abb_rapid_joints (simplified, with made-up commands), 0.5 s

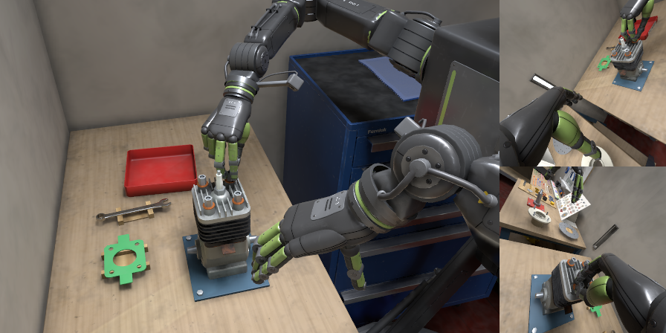R joints 118 76 -125 122 98 -30 -9, 437 -226 203, 15 16 -98, 66 72 22, 2, tips 16 38 124, 25 53 125, 6 56 125, -10 42 57, -22 41 51. L joints 101 50 -87 118 83 -65 33, 452 111 276, 0 0 -100, -78 62 0, 96, tips 15 12 123, 21 -106 124, 4 -106 125, -13 -107 122, -28 -104 102. Torso joints 431. Base. Camera 667 438 706, -31 -76 -57, -93 38 0
T_ROB_R: MoveAbsJ [118.0,76.3,-125.4,121.5,97.8,-30.4,-8.8], v10, fine, tool0;
T_ROB_R: g_MoveTo 2.1;
T_ROB_R: Set_thumb [16.3,37.5,123.8];
T_ROB_R: Set_index [25.2,52.9,125.2];
T_ROB_R: Set_middle [6.1,56.3,124.7];
T_ROB_R: Set_ring [-9.7,41.6,56.7];
T_ROB_R: Set_little [-21.7,41.1,51.3];
T_ROB_L: MoveAbsJ [101.1,50.4,-87.0,117.6,82.7,-64.9,32.7], v10, fine, tool0;
T_ROB_L: g_MoveTo 96.0;
T_ROB_L: Set_thumb [15.1,12.0,123.1];
T_ROB_L: Set_index [21.1,-105.7,124.2];
T_ROB_L: Set_middle [4.0,-106.2,125.3];
T_ROB_L: Set_ring [-12.5,-106.9,121.5];
T_ROB_L: Set_little [-28.1,-104.4,102.2];
Set_torso [431.5];
Set_base [0.0,0.0,0.0];

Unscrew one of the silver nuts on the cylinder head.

T_ROB_R: MoveAbsJ [95.5,67.1,-100.3,98.9,135.5,-59.0,-67.8], v300, fine, tool0;
T_ROB_R: g_MoveTo 0.0;
T_ROB_R: Set_thumb [16.0,55.4,116.8];
T_ROB_R: Set_index [21.7,42.7,120.7];
T_ROB_R: Set_middle [5.9,50.1,121.6];
T_ROB_R: Set_ring [-10.7,42.5,56.0];
T_ROB_R: Set_little [-21.4,41.1,51.1];
T_ROB_L: MoveAbsJ [101.0,50.4,-87.1,117.5,82.6,-64.8,32.6], v10, fine, tool0;
Set_torso [432.3];
Set_base [0.1,0.2,0.0];
